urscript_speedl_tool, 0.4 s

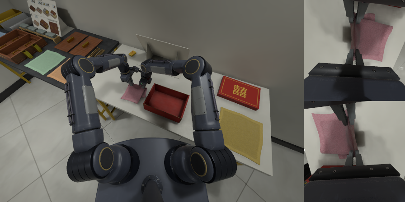R -63 718 542, -18 98 6, 35 0 94, 7. L -155 718 568, 18 98 -7, -34 0 -94, 7. Base. Head 0 60. Camera 777, 0 87 50, 100 0 0

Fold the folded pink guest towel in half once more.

speedl(in_tool([-0.015, 0.068, 0.055, 0.00, 0.00, 0.00]), a=5) # right
rq_move(242) # right
speedl(in_tool([-0.007, -0.065, 0.056, 0.00, 0.00, 0.00]), a=5) # left
rq_move(242) # left
set_base([0.000, 0.000, 0.000])
set_head([0.00, 0.00])
